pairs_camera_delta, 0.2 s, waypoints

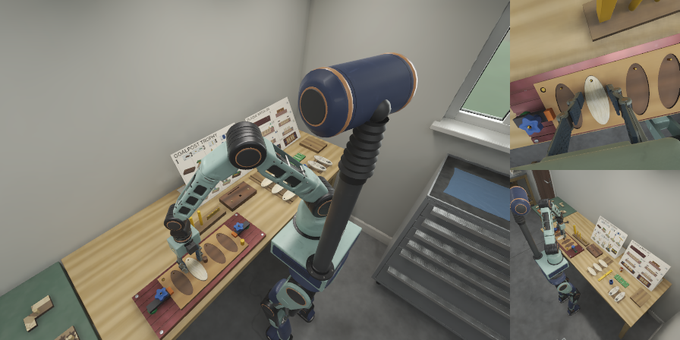R -249 363 937, 0 76 65, 67 -48 56, 55. Base. Camera 942, 0 -76 -65

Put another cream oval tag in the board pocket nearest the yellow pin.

position x=+1 y=-13 z=-10 rotation rx=+0.0 ry=-0.2 rz=-0.2 | base forward=+0 left=+0 turn_left=+0.0
